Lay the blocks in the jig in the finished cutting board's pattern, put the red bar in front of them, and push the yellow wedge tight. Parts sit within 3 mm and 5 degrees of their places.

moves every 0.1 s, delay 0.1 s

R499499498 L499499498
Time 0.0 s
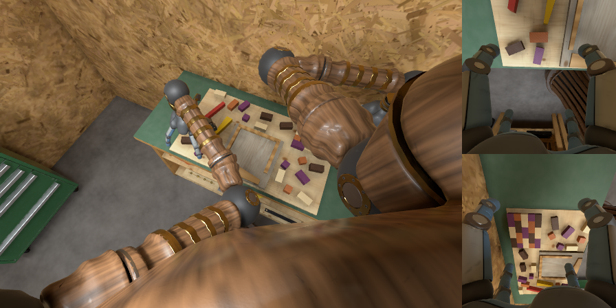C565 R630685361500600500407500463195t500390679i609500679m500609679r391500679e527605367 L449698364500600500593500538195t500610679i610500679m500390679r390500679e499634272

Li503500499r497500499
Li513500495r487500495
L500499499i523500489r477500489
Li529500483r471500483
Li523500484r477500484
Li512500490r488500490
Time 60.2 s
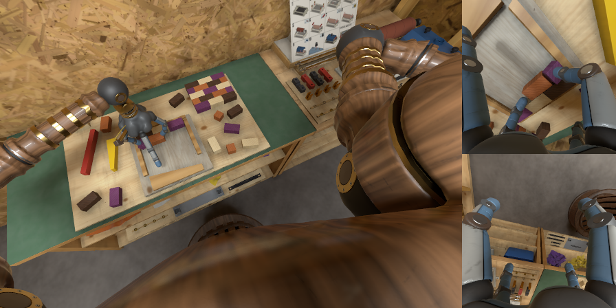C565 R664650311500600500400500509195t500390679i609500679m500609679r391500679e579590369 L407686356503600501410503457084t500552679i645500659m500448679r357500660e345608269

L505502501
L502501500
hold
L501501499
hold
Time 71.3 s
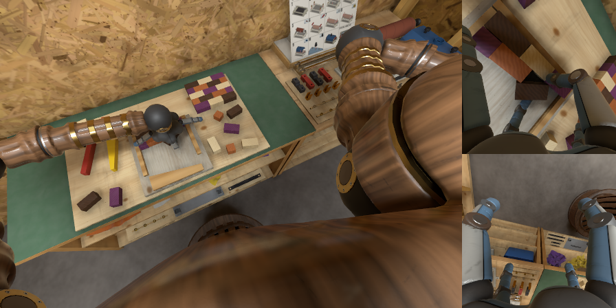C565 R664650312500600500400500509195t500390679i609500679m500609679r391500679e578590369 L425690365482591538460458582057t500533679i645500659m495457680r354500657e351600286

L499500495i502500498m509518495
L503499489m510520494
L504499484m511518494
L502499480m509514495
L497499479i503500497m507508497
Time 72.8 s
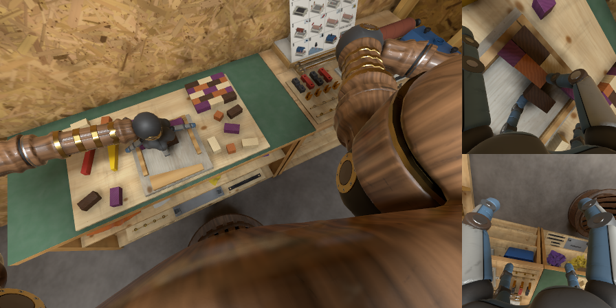C565 R664650312500600500400500509195t500390679i609500679m500609679r391500679e579590370 L418690358482591537461459582061t500533679i644500660m503453682r354500657e345598279

L501501497m493520496
L504500492m496521494
L509499490m499519494
L515499494m500516494
L518500499m501509496
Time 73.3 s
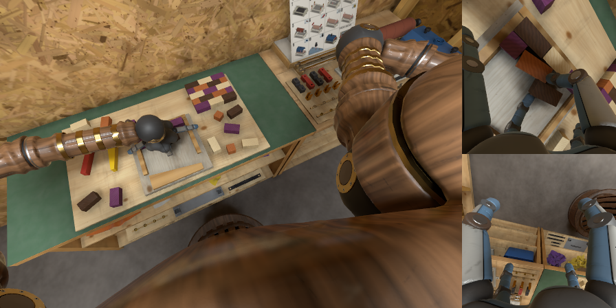C565 R664650311500600500400500509195t500390679i609500679m500609679r391500679e579590369 L422690355482591538461458582042t500533679i644500660m497471678r354500657e346599279

L516500504m502501499
L512499507m502492503
L506499505m502490504
hold
Lm501496501
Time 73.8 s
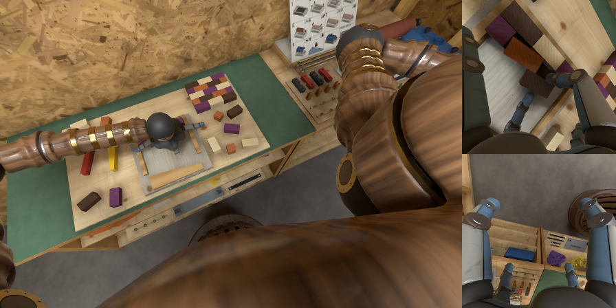C565 R664650311500600500400500509195t500390679i609500679m500609679r391500679e579590369 L428690358482591538461458582044t500533679i644500660m499469678r354500657e351601285

hold
hold
hold
L498498491502500501500
L493497483503500501500
L481498479
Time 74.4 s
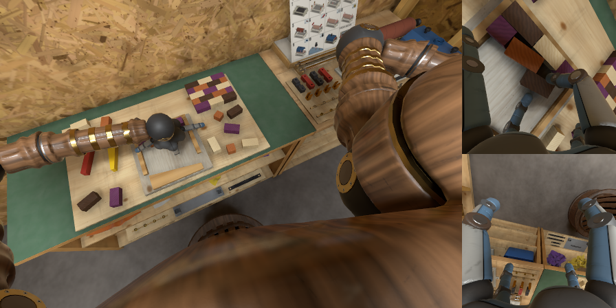C565 R664650311500600500400500509195t500390679i609500679m500609679r391500679e579590369 L428690356481590539461457581047t500533679i644500660m500467679r354500657e350601284

L470499480
L463499486
L463500494500500500500
L469500506
L476500514
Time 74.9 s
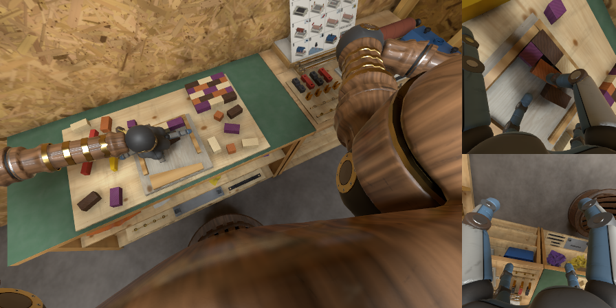C565 R664650311500600500400500509195t500390679i609500679m500609679r391500679e579590369 L413689349481589541461455580047t500533679i644500660m500467679r354500657e340596271

L484499516
L490499514
L493499509
L495499505
hold
